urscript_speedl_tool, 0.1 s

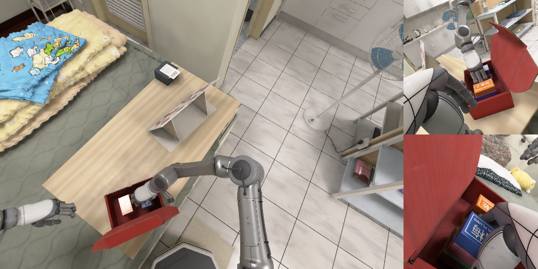R -163 995 107, -2 100 -1, -92 -3 -39, 47, tips 13 18 134, 25 81 136, 7 81 135, -11 81 131. L -434 837 19, 20 97 -12, -83 11 -55, 35, tips 14 -25 134, 25 -76 136, 7 -77 135, -10 -44 71. Base. Camera 1140, 10 90 43, 99 -11 0

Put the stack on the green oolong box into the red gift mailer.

speedl(in_tool([0.007, -0.006, 0.055, 0.00, 0.00, 0.00]), a=5) # right
rq_move(177) # right
set_thumb([0.000, 0.000, 0.000]) # right
set_index([0.000, 0.000, 0.000]) # right
set_middle([0.000, 0.000, 0.000]) # right
set_ring([0.000, 0.000, 0.000]) # right
speedl(in_tool([0.000, 0.000, 0.000, 0.00, 0.00, 0.00]), a=5) # left
rq_move(169) # left
set_thumb([0.000, 0.000, 0.000]) # left
set_index([0.000, 0.000, 0.000]) # left
set_middle([0.000, 0.000, 0.000]) # left
set_ring([0.000, 0.000, 0.000]) # left
set_base([0.000, 0.000, 0.00])
